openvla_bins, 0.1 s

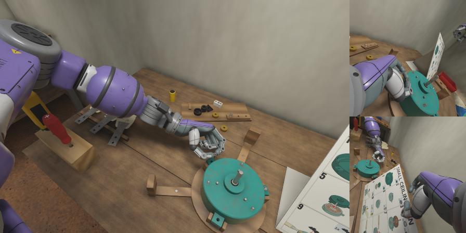R 478 76 162, 0 68 73, -34 -69 64, 16, tips 17 25 106, 17 69 108, 6 44 74, -10 40 66. L 112 112 455, 43 85 -30, -87 30 -39, 0, tips 18 -35 106, 18 -57 107, 6 -44 68, -10 -41 60. Base. Head 32 47. Camera 492, 0 -68 -73

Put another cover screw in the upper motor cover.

128 128 128 128 128 128 43 128 128 128 128 128 128 128 128 128 128 128 128 128 129 128 130 133 128 0 128 128 128 128 128 128 128 128 128 128 128 128 128 128 128 128 128
